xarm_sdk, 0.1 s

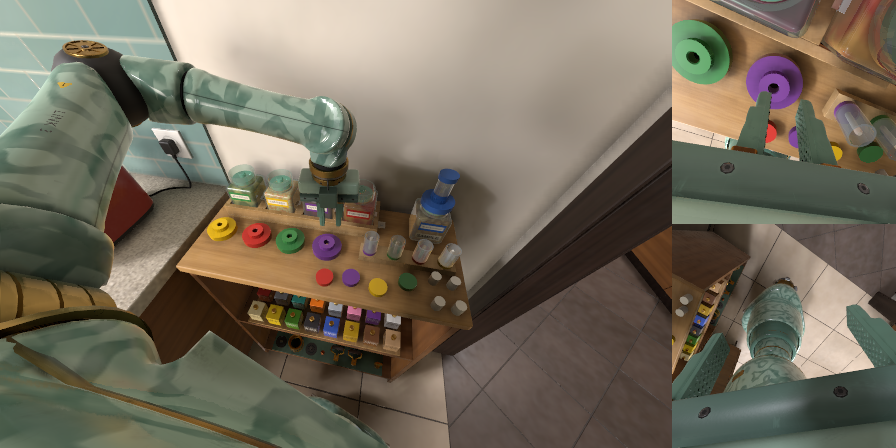R 299 -340 323, 0 -1 -100, -49 -87 1, 110. L 447 205 96, 0 0 -100, 42 -91 0, 25. Base. Head 27 48. Camera 147 36 464, 59 31 -74, 46 -89 0
right.set_servo_cartesian([299.2, -339.7, 323.5, 179.5, -0.4, -29.0])
right.set_gripper_position(850)
left.set_servo_cartesian([446.6, 205.0, 96.1, 179.9, -0.1, 25.0])
left.set_gripper_position(191)
base.move(0.0, 0.0, 0.0)
head.move(27.3, 48.0)

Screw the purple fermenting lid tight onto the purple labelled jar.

right.set_servo_cartesian([299.4, -339.9, 323.4, 179.5, -0.4, -29.0])
left.set_servo_cartesian([434.2, 208.7, 67.8, 180.4, 0.0, 27.3])
base.move(-0.1, 0.1, 0.0)
